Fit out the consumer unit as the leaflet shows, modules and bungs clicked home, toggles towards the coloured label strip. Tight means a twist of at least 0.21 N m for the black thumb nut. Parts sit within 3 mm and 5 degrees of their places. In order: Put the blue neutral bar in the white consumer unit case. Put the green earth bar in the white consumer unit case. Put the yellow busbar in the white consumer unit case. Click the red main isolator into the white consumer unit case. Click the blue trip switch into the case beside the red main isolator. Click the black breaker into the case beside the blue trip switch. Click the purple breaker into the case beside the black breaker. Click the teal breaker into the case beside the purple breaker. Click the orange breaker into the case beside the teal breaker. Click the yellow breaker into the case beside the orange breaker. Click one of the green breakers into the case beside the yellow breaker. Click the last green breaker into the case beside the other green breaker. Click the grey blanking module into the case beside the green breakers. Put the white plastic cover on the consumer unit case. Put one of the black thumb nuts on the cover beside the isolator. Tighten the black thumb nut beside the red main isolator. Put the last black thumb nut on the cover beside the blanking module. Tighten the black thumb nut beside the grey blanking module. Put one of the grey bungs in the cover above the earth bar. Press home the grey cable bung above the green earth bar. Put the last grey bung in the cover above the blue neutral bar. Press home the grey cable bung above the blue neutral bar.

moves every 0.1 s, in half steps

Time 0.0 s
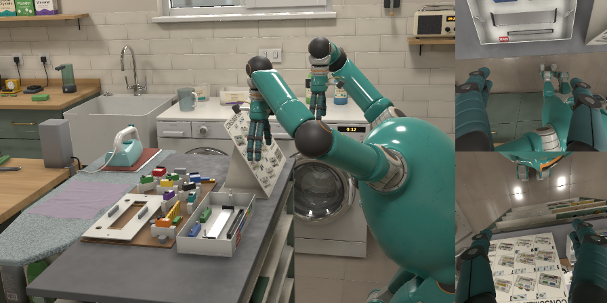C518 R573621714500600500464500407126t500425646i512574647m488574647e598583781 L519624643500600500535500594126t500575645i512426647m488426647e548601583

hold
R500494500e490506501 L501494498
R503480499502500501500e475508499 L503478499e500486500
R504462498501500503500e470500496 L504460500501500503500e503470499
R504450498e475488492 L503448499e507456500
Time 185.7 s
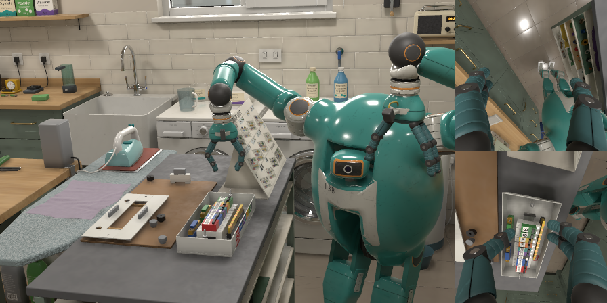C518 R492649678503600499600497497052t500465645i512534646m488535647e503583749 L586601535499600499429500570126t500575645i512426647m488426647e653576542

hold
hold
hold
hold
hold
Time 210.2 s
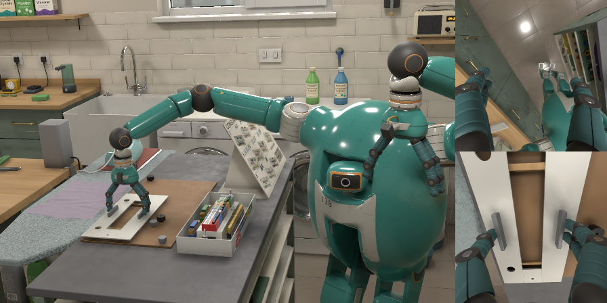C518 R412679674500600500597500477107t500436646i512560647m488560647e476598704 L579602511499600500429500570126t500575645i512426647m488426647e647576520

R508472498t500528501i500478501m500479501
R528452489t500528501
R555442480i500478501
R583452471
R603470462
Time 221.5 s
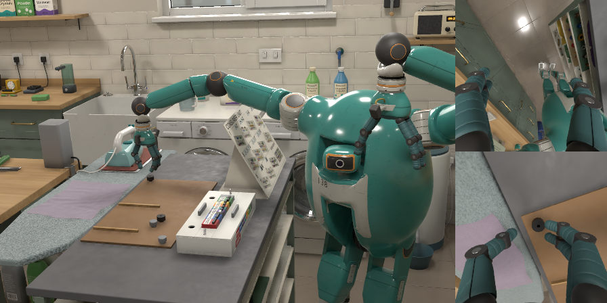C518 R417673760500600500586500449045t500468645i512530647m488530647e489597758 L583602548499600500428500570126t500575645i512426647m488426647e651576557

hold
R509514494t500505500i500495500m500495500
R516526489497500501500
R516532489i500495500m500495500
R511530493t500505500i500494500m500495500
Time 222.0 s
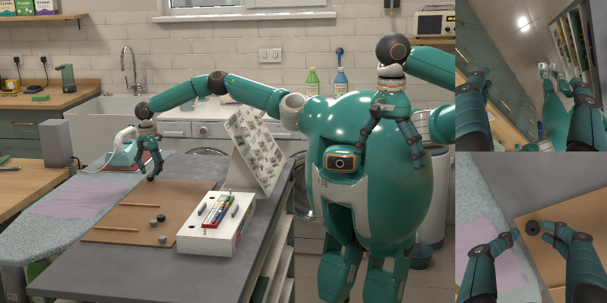C518 R420679758500600499586500449035t500473645i512525647m488525647e490596759 L583602548499600500428500570126t500575645i512426647m488426647e651576557

R505526496t500504500i500495500m500495500
R500520500t500504500i500494500m500495500
Rt500504500i500494500m500495500
Rt500504500i500494500m500495500
R500500500t500504500i500494500m500495500
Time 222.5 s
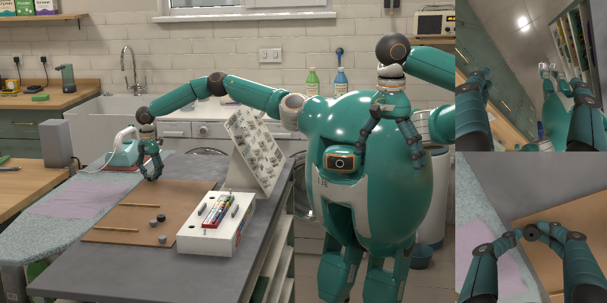C518 R420682758500600499586500449022t500479645i512517647m488519647e490597759 L583602548499600500428500570126t500575645i512426647m488426647e651576557

Rt500504500i500494500m500495500
Rt500499500i500494500m500499500
Rt500504499i500497499m500497499
Rt500510497i500494497m500493497
R500498500t500515495i500492496m500490496
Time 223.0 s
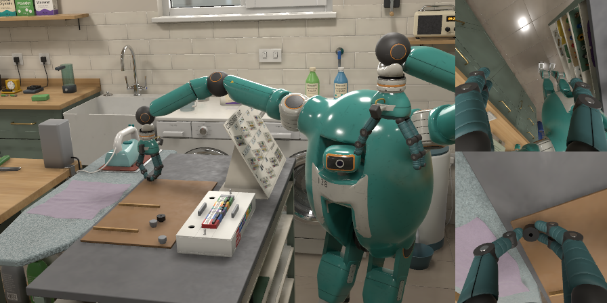C518 R420682758500600499586500449019t500480646i512514647m488517647e490597759 L583602548499600500428500570126t500575645i512426647m488426647e651576557

R501486498t500511496i500493497m500492497
R502470492t500511496i500492497m500491497
R509448473500494500500t500511496
R519436450500490500500t500512496m500490497
R532450421500486500500
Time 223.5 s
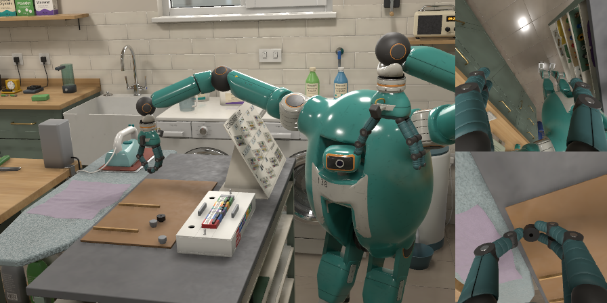C518 R423671750500600499588500453018t500481645i512514647m488517647e494593762 L583602548499600500428500570126t500575645i512426647m488426647e651576557

R541474398500484500500i500491497
R544488386501482498500
R542492385501480498500t500513495m500489496
R542492385498478499500
R544492386498478499500i500490496
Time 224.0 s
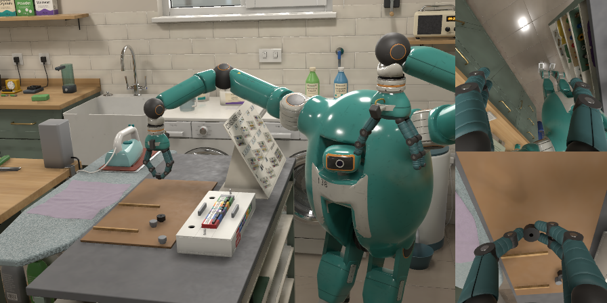C518 R433668723500600500595500468018t500481645i512514647m488517647e494591762 L583602548499600500428500570126t500575645i512426647m488426647e651576557

R546492387500476500500t500514495
R544492386500476500500m500488496
R544492386499476497500
R544494386499474497500e465506450 Le498500499
R544494386500474500500t500515494i500489496
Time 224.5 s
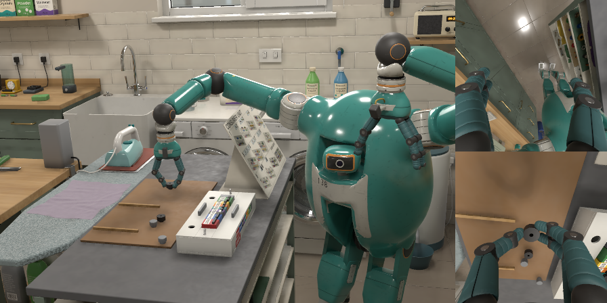C518 R446666689500600500600500493017t500481645i512514647m488517647e487593752 L583602548500600500428500570126t500575645i512426647m488426647e651576557

R544492386500474500500m500487496
R544492386498474499500
R544492386498476499500
R544492386500476500500
R543492388500476500500e474506409
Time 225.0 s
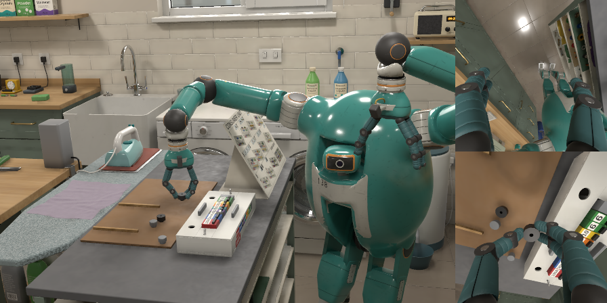C518 R458664658500600500599500517017t500481645i512514647m488517647e477596732 L583602548499600500428500570126t500575645i512426647m488426647e651576557

R542492385498476499500e480502403
R543492388498478499500
R543494388500480500500
R542490385499482502500
R543492388499482502500
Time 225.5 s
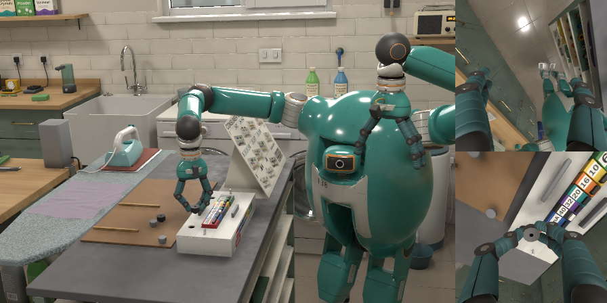C518 R469661627500600500594500535017t500481645i512514647m488517647e474598704 L583602548499600500428500570126t500575645i512426647m488426647e651576557

R541494394500484500500e517502396
R534498410500488500500e522500410
R527500430497492501500
R516510458497496501500
R507518481
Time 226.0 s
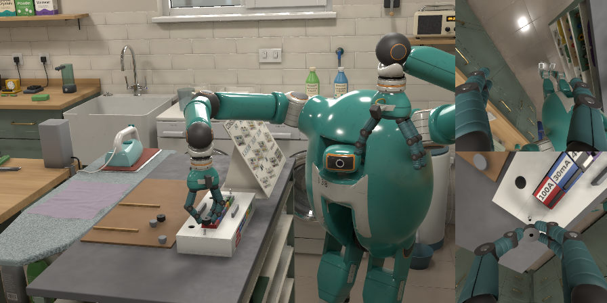C518 R477661608500600500590500543017t500481645i512514647m488517647e478599683 L583602548499600500428500570126t500575645i512426647m488426647e651576557

hold
R500504500
hold
hold
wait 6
R498502503
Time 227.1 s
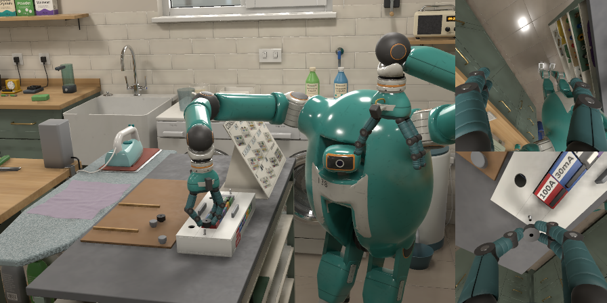C518 R477663608500600499590500543017t500481645i512514647m488517647e478600683 L583602548499600500428500570126t500575645i512426647m488426647e651576557

R496504507501500498500
R495506509
R495506509
R495506509
R496506507
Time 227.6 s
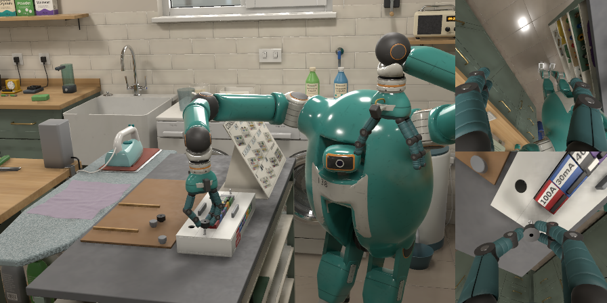C518 R475665610501600500590499543017t500481645i512514647m488517647e478601685 L583602548499600500428500570126t500575645i512426647m488426647e651576557

R497506505
R498508503
R499510502
R499510502
R500510500
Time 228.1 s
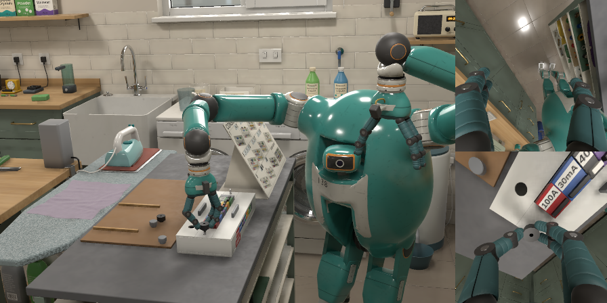C518 R475667611501600500590499543017t500481645i512514647m488517647e477602685 L583602548499600500428500570126t500575645i512426647m488426647e651576557

R500510500
R500510500
R500510500m500486494
R500508500
R498504499
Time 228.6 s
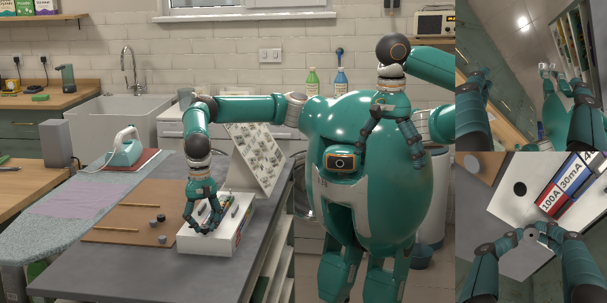C518 R475669611501600500590499543017t500481645i512514647m488517647e477603685 L583602548499600500428500570126t500575645i512426647m488426647e651576557

R500500500
hold
hold
hold
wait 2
R498500499500514500500t500517493i500488495m500485494
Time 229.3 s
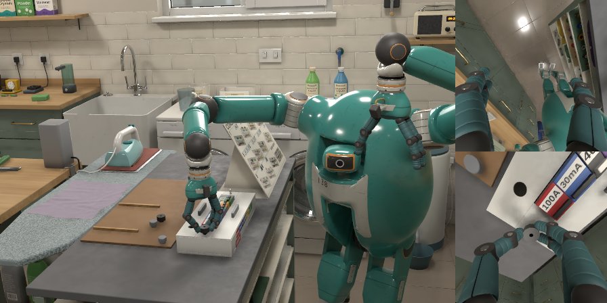C518 R475669611501600500590499543017t500481645i512513647m488517646e477603685 L583602548499600500428500570126t500575645i512426647m488426647e651576557

R498500499502536501500t500519492i500487495m500484494
R500500500502570501500i500486494m500483493
R500500500501600498500
R498500499501614498500e501490498
R498500499503618499500
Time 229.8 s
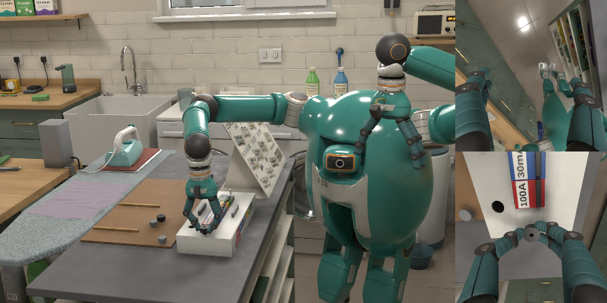C518 R475669611501600500594499465017t500482645i512514647m488517646e477603685 L583602548499600500428500570126t500575645i512426647m488426647e651576557

R498500499502618501500
R498500499502618501500e504490498
R497500498501618498500
R497500498501618498500
R496500500503618499500e502490497
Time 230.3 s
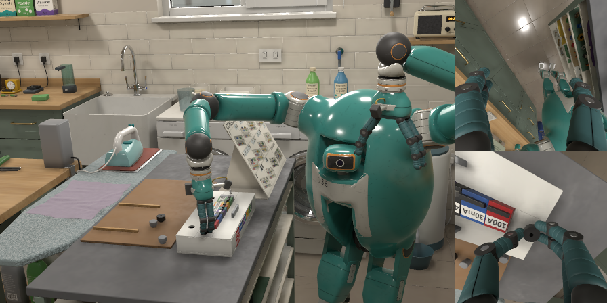C518 R476669610501600500512500401017t500481645i512513647m488517646e478601684 L583602548499600500428500570126t500575645i512426647m488426647e651576558

R496500500503618499500
R496500500503618499500
R495500501502618501500e504488498
R495502501502618501500t500520491
R495502501503618499500
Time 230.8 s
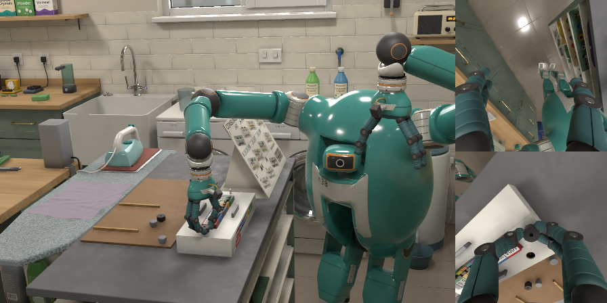C518 R476669610500600500417500444017t500481645i512513646m488517646e479598684 L584602548499600500428500570126t500575645i512426647m488426647e651576558

R495502504501618498500e502486497
R495502504503618499500
R495500504503618499500i500486494
R497500505503618499500
R497502505503618499500e504486498
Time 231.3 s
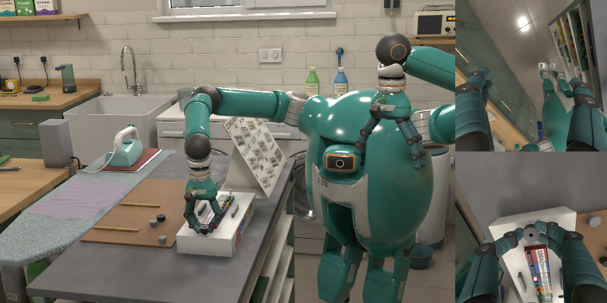C518 R475669610500600500412500547017t500481645i512513646m488516646e479595683 L583602548499600500428500570126t500575645i512426647m488426647e651576557

R498502503501618498500
R500502504501618498500
R500500504503610499500t500521490i500486494m500482493e505484499
R501500503503568499500
R501502503501526498500
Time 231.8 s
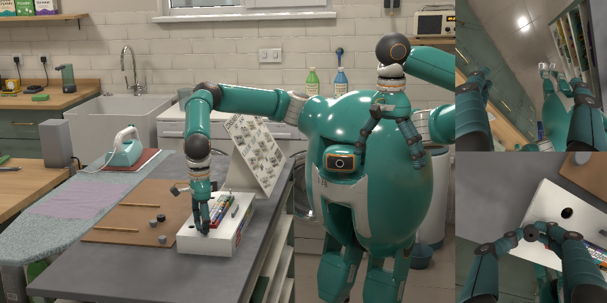C518 R475669610500600500477500597016t500481645i512513646m488516646e481592682 L583602548499600500428500570126t500575645i512426647m488426647e651576557

R501500503500504500500
Rt500522490i500485494
Rt500523490
Rt500518493i500488496m500486495
R502500501500496500500t500506498i500496499m500495499
R503502499500484500500t500499500i500501500m500501500
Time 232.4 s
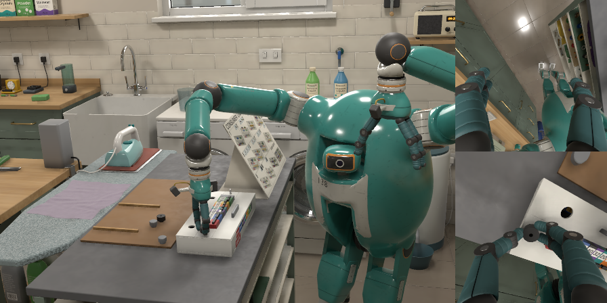C518 R475669610500600500476500597018t500480645i512513647m488517646e481592682 L583602548499600500428500570126t500575645i512426647m488426647e651576557

R504502500500446500500t500498500i500502500m500502500
R504502500498408499500t500497500i500503500m500503500
R504502500498390499500t500496500i500504500m500504500e496510502
R502500501497386501500t500495499i500509499m500505500
R500498500497386501500t500497500i500509499m500505500
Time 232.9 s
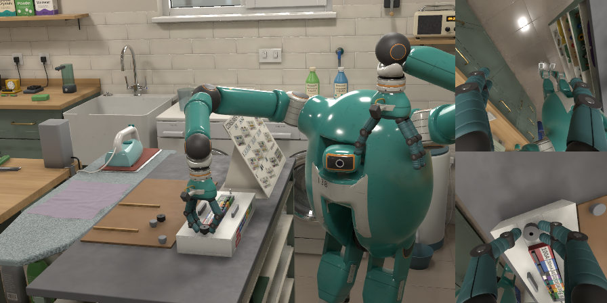C518 R475669610501600500410501543030t500474645i512521646m488522646e480594683 L583602548499600500428500570126t500575645i512426647m488426647e651576557

R499500502499388502500t500499500i500506500e496510502
R500500500499388502500i500502500
R500500500497388501500t500501500
R501500503498388499500i500499500e497508505
R499500502499386502500
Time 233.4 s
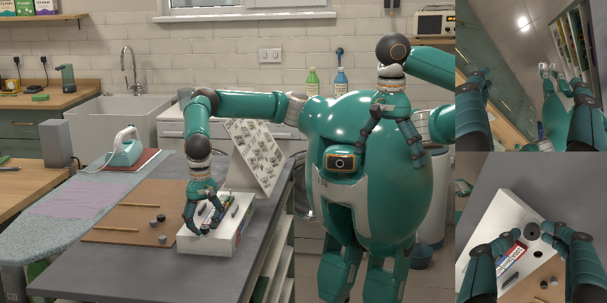C518 R475669610501600500417501444033t500474645i512525646m488524647e479597684 L583602548499600500428500570126t500575645i512426647m488426647e651576557

R497498501499386502500
R499502502498388499500e498510503
R499502502498388499500
R498498499497386501500
R498500499499386502500e497508501
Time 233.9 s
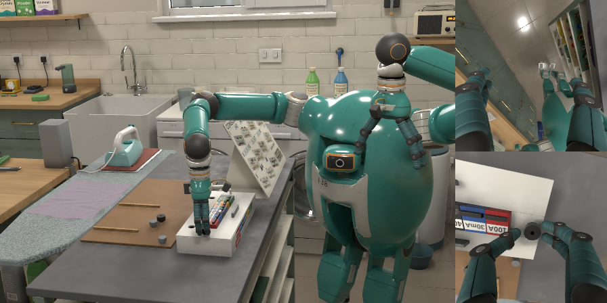C518 R475669611501600500508500400033t500474645i512524646m488524647e478600685 L583602548499600500428500570126t500575645i512426647m488426647e651576558

R498500499499388502500
R498500499497388501500
R498500499497386501500e499504502
R499500502499386502500
R500500500499388502500
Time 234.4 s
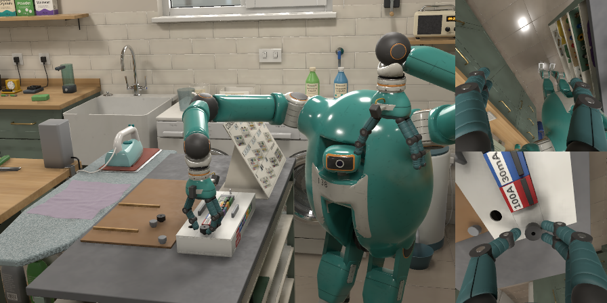C518 R475669611500600500590500457033t500474645i512524646m488524647e477602685 L583602548499600500428500570126t500575645i512426647m488426647e651576557

R501502498500388500500e501506498
R499500497500388500500
R499498497497386501500
R501502498497386501500e499506502
R500500500497388501500
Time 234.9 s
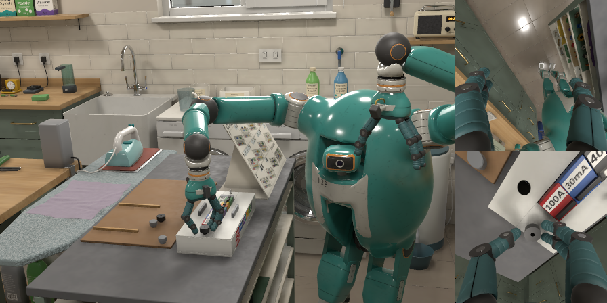C518 R475669610501600500582500557033t500474645i512524646m488524647e477604685 L583602548499600500428500570126t500575645i512426647m488426647e651576557

R501500498499388502500
R503502499499386502500e501504498
R501500498497394501500
R500498500498434499500
R499502502500476500500
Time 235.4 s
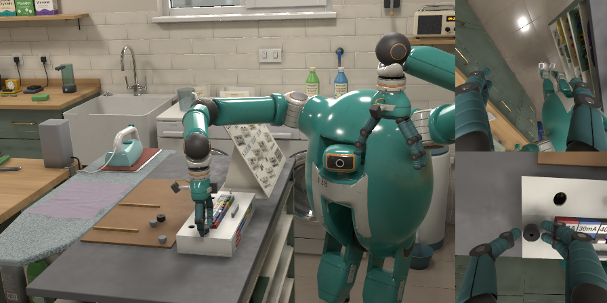C518 R475669610501600500516500599033t500474645i512524646m488524647e477605685 L583602548499600500428500570126t500575645i512426647m488426647e651576558

R500500500
hold
Rt500504500i500497500m500496500
R500500500500502500500t500508500i500493500m500493500
R500500500500506500500t500506499i500496499m500495499
R500500500500512500500t500502500i500498500m500498500
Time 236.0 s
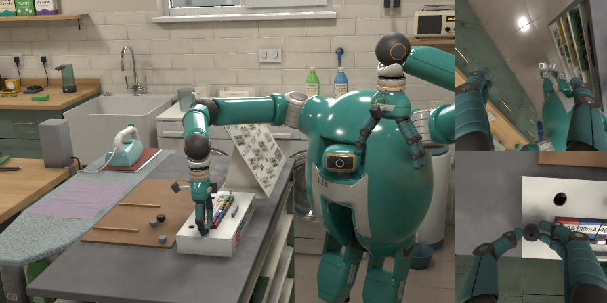C518 R475669610501600500516500599023t500479645i512520646m488519646e477605685 L583602548499600500428500570126t500575645i512426647m488426647e651576558

R502500501502522501500t500499500i500496500m500495500
R499500502502556501500i500497501m500496501
R499500502501590498500i500496500m500496500e500492500
R499500502501608498500t500505499m500497499
R498500499500612500500t500514495i500492497m500489496
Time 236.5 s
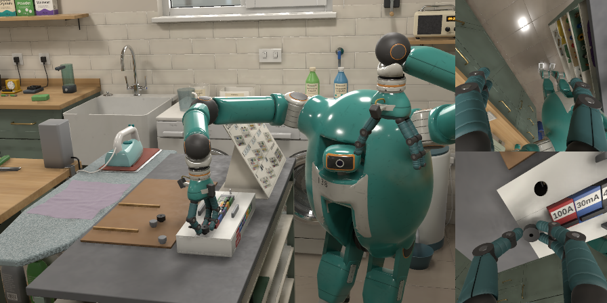C518 R475669610501600500569500572021t500479645i512516646m488518647e477604685 L583602548499600500428500570126t500575645i512426647m488426647e651576557

R498500499502612501500t500521491i500486494m500483493e500492500
R499500502503612499500t500521490i500484493m500481492
R499500502501612498500t500521491i500483493m500480492
R499498502500612500500e502490501
R499498502500612500500
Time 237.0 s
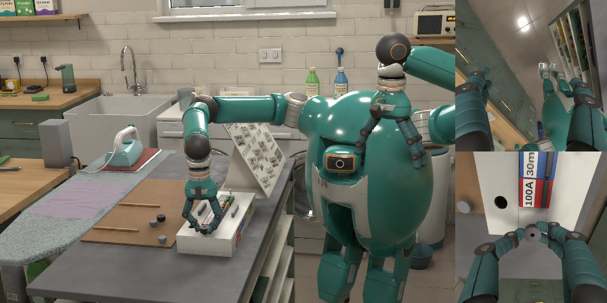C518 R475670611500600500597500477016t500483644i512515646m488517647e477603685 L583602548499600500428500570126t500575645i512426647m488426647e651576557

R499500502503612499500
R497500501503614499500e502492497
R497500501503614499500
R497500501500612500500
R497500501500612500500e502488501
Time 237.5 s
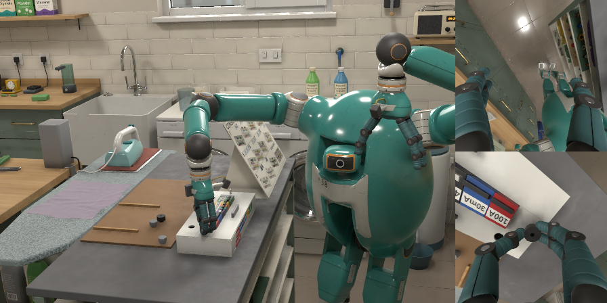C518 R475670611500600500529500404016t500483644i512515646m488517647e478601685 L583602548499600500428500570126t500575645i512426647m488426647e651576557

R497500501503612499500
R497500501503612499500
R496500502503614499500
R496500502502614501500e503486499
R496500502502612501500
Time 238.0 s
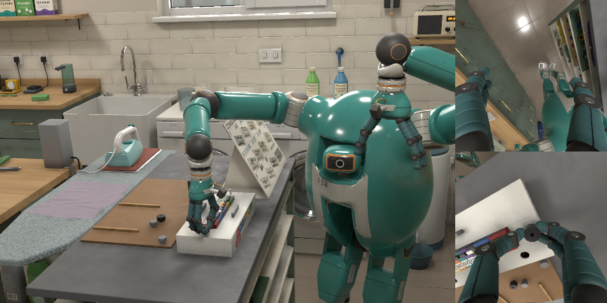C518 R476670610500600500432500427016t500482645i512515646m488517647e478598684 L583602548499600500428500570126t500575645i512426647m488426647e651576557

R496500502501612498500
R496500502501612498500e503490499
R498500503503614499500
R498500503503614499500
R498500503503612499500e504488498
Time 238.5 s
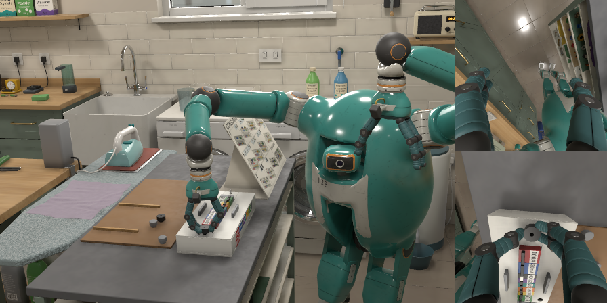C518 R475670610500600500401500511016t500482645i512514646m488516647e479596683 L583602548499600500428500570126t500575645i512426647m488426647e651576557

R498500503503612499500
R500500504503612499500
R500500504501612498500e504486498
R501500503501604498500
R501500503503566499500
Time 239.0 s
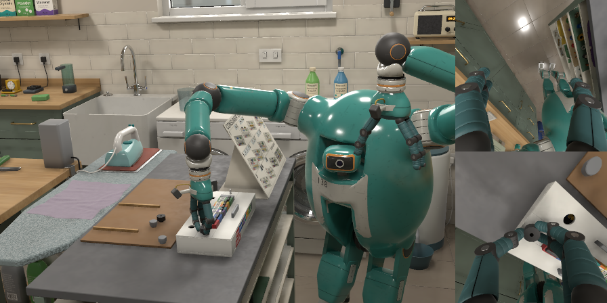C518 R475670610500600500467500594016t500482645i512514646m488516646e480593682 L583602548499600500428500570126t500575645i512426647m488426647e651576557

hold
R501500503500504500500i500486494m500482493
hold
hold
R501500503500496500500t500516493i500489496m500486495
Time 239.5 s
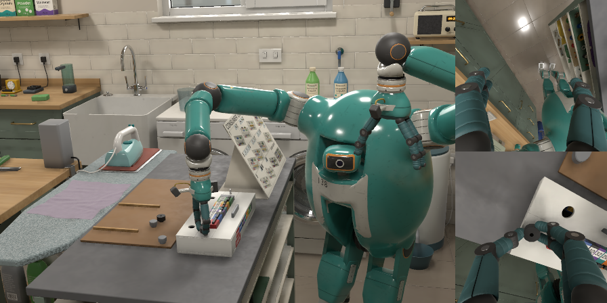C518 R475670610500600500478500598016t500482645i512514646m488516647e480593682 L583602548499600500428500570126t500575645i512426647m488426647e651576557

R501500503500484500500t500506498i500496499m500495499
R502500504500446500500t500499500i500501500m500501500
R503500502500408500500t500498500i500502500m500502500e497506501
R503502502500390500500t500498500i500503500m500504500
R502500501499386502500t500497500i500504500m500505500
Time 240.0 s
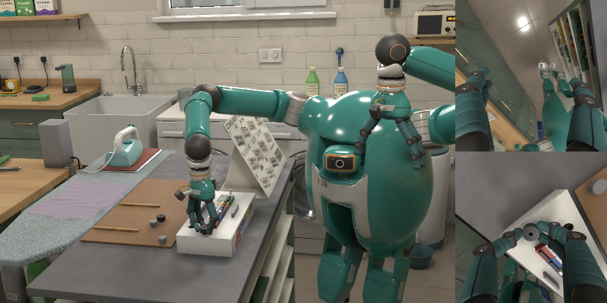C518 R475670610500600500436500577021t500479646i512516646m488518647e480594683 L583602548499600500428500570126t500575645i512426647m488426647e651576557

R499500502497388501500t500495500i500507500m500507500e497510505
R499500502497388501500i500507500m500505500
R500500500499388502500t500498500m500503500
R502502501500386500500e497510501
R500500500500386500500t500501500i500500501
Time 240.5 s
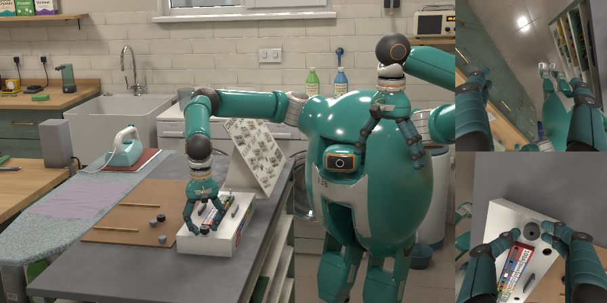C518 R475670610500600500404500472033t500474646i512525646m488524647e479597684 L583602548499600500428500570126t500575645i512426647m488426647e651576557

R499498502497386501500
R499500502497388501500e497508505
R499500502499388502500
R497498501499388502500
R497500501500386500500e497508501
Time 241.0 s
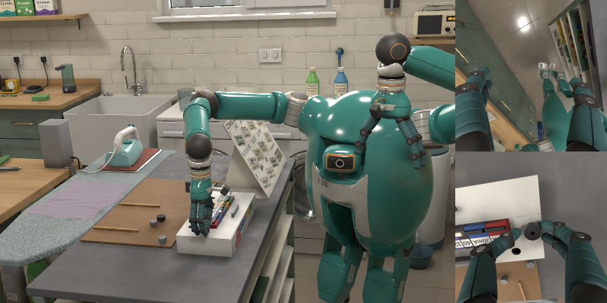C518 R475670611500600500476500403032t500475646i512524647m488524647e478600685 L583602548499600500428500570126t500575645i512426647m488426647e651576557

R497500501500386500500
R500500500498388499500
R500500500497388501500e500506500
R498500499499386502500
R499500497499386502500
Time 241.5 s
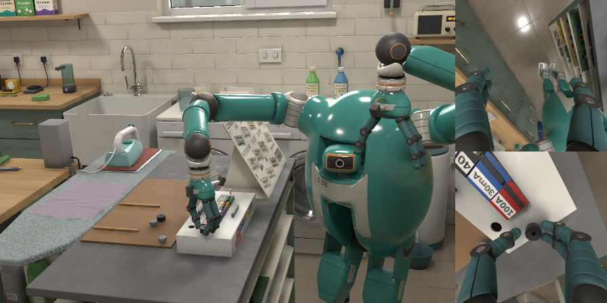C518 R475669611500600500565500424032t500475646i512524647m488524647e478602685 L583602548499600500428500570126t500575645i512426647m488426647e651576558

R501504498500388500500e498508499
R498500499497388501500
R498498499497386501500
R500498500499386502500e501504498
R501500498499388502500
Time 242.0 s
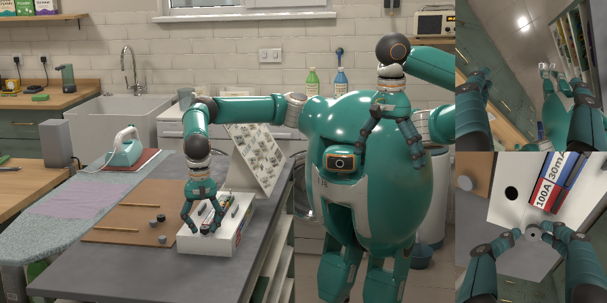C518 R475670610500600500596500529032t500475646i512524647m488524647e477604685 L583602548499600500428500570126t500575645i512426647m488426647e651576557

R501500498500388500500
R501504498500386500500e499504497
R501500498497386501500
R501498498497396501500
R502498501499434502500
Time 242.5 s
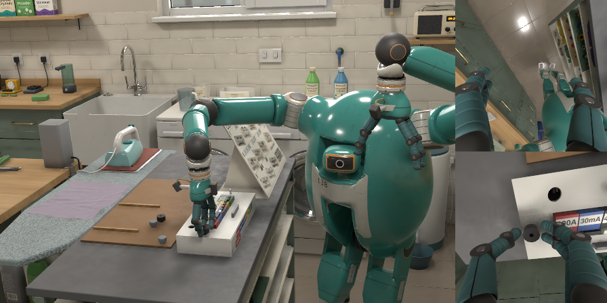C518 R475670610500600500525500597032t500475646i512524647m488524647e477606685 L583602548499600500428500570126t500575645i512426647m488426647e651576557

hold
R500500500500496500500
hold
hold
R501500498500502500500t500504500i500495500m500495500
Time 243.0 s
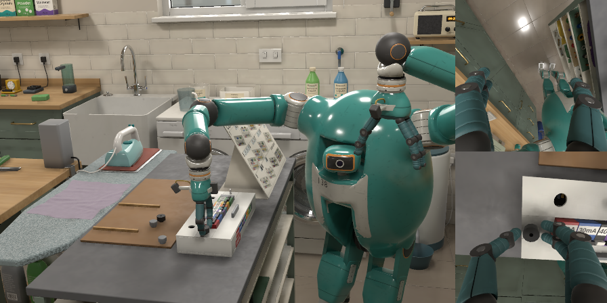C518 R475670610500600500514500599032t500475646i512524647m488524647e477606685 L583602548499600500428500570126t500575645i512426647m488426647e651576557

R501500498500506500500t500505500i500494500m500494500
R500500500500512500500t500505500i500494500
R500500500500522500500t500505500i500494500m500494500
R499500502501556498500t500505500m500495500e503492499
R499500502501590498500t500504499i500496499m500497499
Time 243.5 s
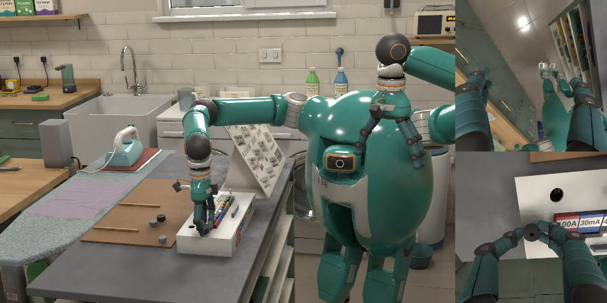C518 R475670610500600500536500593020t500480646i512517647m488518647e477605684 L583602548499600500428500570126t500575645i512426647m488426647e651576557

R497500501502608501500t500510496i500493497m500493497
R497502501503612499500t500515493i500489495m500489495e500494500
R497500501501612498500
R499500502500612500500t500516493i500488495m500487495
R499498502502612501500t500519491i500484493m500484493e502490501
